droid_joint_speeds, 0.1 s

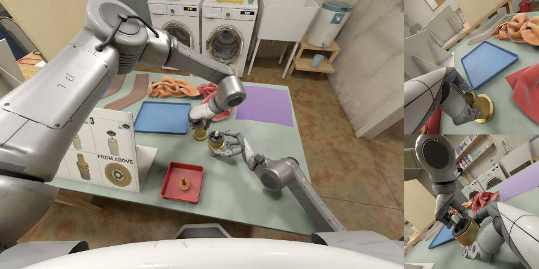R joints -8 31 -17 124 -136 29 -118, 465 -70 76, 25 92 -31, 97 -26 0, 56, tips 13 18 134, 25 89 138, 7 92 135, -11 46 61. L joints 100 13 -111 73 -83 91 -22, 561 -5 61, 0 0 -100, -11 -99 0, 17, tips 15 -26 134, 16 -70 135, 7 -48 72, -11 -44 64. Torso joints 702. Camera 129 -4 592, 59 -2 -80, -3 -100 0

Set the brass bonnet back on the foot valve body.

[0.00, 0.00, 0.00, 0.00, 0.00, 0.00, 0.00, 0.60, 0.000, 0.000, 0.000, 0.000, 0.000, 0.000, 0.000, 0.000, 0.000, 0.000, 0.000, 0.000, 0.07, 0.09, 0.15, -0.24, 0.50, 0.40, 0.45, 0.98, 0.000, 0.000, 0.000, 0.000, 0.000, 0.000, 0.000, 0.000, -0.010, 0.000, 0.000, 0.000, 0.000]
